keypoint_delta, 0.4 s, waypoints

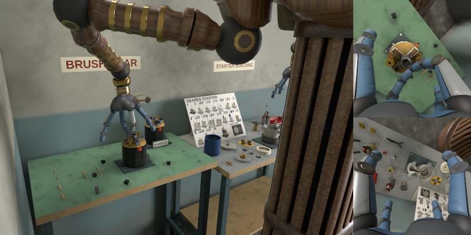R 701 313 1469, 0 100 0, -99 0 -16, 195, tips 0 -110 179, 109 0 179, 0 109 179, -109 0 179. L -201 415 1026, 14 97 -18, 53 -23 -82, 6, tips 0 13 163, 121 0 175, 0 -13 164, -121 0 174. Base. Camera 1373, 1 31 95, 100 -3 0

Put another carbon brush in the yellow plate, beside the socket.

R500500500t500500500i500500500m500500500r500500500 L500510501498501503504499494t500496497i500500500m500505497r500500500 B500500500
